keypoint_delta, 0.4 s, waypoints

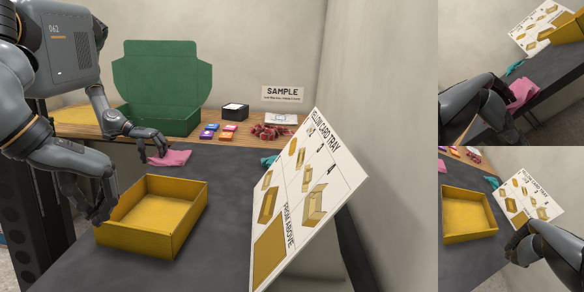R -198 264 404, 0 100 1, 92 0 40, 0, tips 17 42 123, 24 53 124, 6 50 125, -13 51 121. L -227 433 1036, 46 88 -9, -87 47 16, 64, tips 15 20 119, 25 -60 124, 6 -61 125, -14 -61 121. Base. Camera 444, 0 35 93, 100 -1 0

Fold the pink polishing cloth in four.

R500500500t500501500i500498499m500500500r500500500 L489504502515496496503494499t500499500i500500501m500501500r500500500 B500500500
